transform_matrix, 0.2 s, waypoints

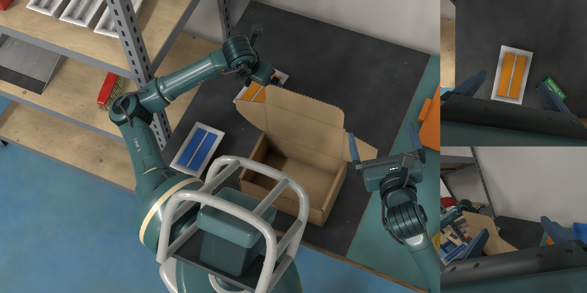R 450 -2 313, 62 77 -14, 79 -61 8, 110. L 485 397 95, 33 7 -94, 19 -98 -1, 110. Base. Camera -221 -394 1599, 29 42 -86, 71 -70 -10
right matrix: 0.026 0.786 0.617 0.450 0.161 -0.613 0.774 -0.002 0.987 0.079 -0.142 0.313; gripper: 0.110
left matrix: 0.924 0.188 0.333 0.485 0.175 -0.982 0.070 0.397 0.340 -0.007 -0.940 0.095; gripper: 0.110
base: 0.000 0.000 0.000

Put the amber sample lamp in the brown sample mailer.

left matrix: 0.924 0.187 0.334 0.499 0.174 -0.982 0.070 0.404 0.341 -0.007 -0.940 0.045
